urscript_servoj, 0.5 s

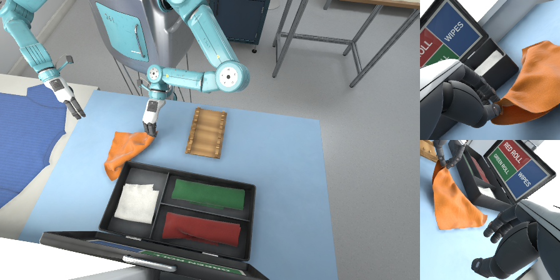R joints 60 38 -76 110 56 -43 9, 442 -22 978, 10 18 -98, 46 86 21, 39, tips 15 20 124, 21 74 126, 4 74 126. L joints 56 61 -101 138 -5 -92 109, 363 259 933, 22 7 -97, -92 -31 -23, 0, tips 15 -44 122, 22 -56 125, 4 -55 124. Torso joints 391. Base. Camera 647 639 1683, -42 -19 -89, -47 88 3
servoj([1.0524, 0.6606, -1.3351, 1.9119, 0.9696, -0.7419, 0.1627]) # right
rq_move(151) # right
set_thumb([0.015, 0.020, 0.124]) # right
set_index([0.021, 0.074, 0.126]) # right
set_middle([0.004, 0.074, 0.126]) # right
servoj([0.9797, 1.0647, -1.7665, 2.4164, -0.0891, -1.5984, 1.9014]) # left
rq_move(255) # left
set_thumb([0.015, -0.044, 0.122]) # left
set_index([0.022, -0.056, 0.125]) # left
set_middle([0.004, -0.055, 0.124]) # left
set_torso([0.391])
set_base([0.000, 0.000, 0.0000])

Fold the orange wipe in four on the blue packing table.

set_middle([0.004, 0.074, 0.125]) # right
servoj([0.8842, 1.1572, -1.8350, 2.3850, -0.2392, -1.4718, 1.9512]) # left
set_thumb([0.017, -0.056, 0.117]) # left
set_index([0.020, -0.045, 0.121]) # left
set_middle([0.004, -0.052, 0.123]) # left
